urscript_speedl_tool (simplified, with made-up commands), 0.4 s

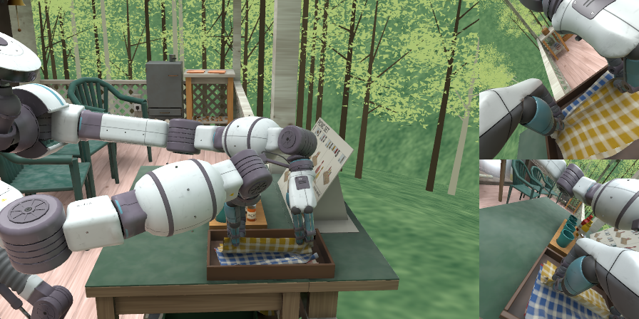R -6 557 1052, -1 100 2, -6 -2 100, 0, tips 20 47 154, 30 63 155, 5 59 154. L 168 556 1059, 9 100 2, -6 -2 100, 0, tips 19 -51 154, 27 -67 156, 6 -64 154. Base. Camera 633, 0 31 95, 100 -1 0

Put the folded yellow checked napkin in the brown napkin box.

right: speedl(in_tool([0.001, -0.055, 0.046, 0.00, 0.00, 0.00]), a=5)
right: rq_move(254)
right: set_thumb([0.000, 0.000, 0.000])
right: set_index([0.000, 0.000, 0.000])
right: set_middle([0.000, 0.000, 0.000])
left: speedl(in_tool([0.003, -0.041, 0.041, 0.00, 0.00, 0.00]), a=5)
left: rq_move(254)
left: set_thumb([0.000, 0.000, 0.000])
left: set_index([0.000, 0.000, 0.000])
left: set_middle([0.000, 0.000, 0.000])
set_base([0.000, 0.000, 0.000])
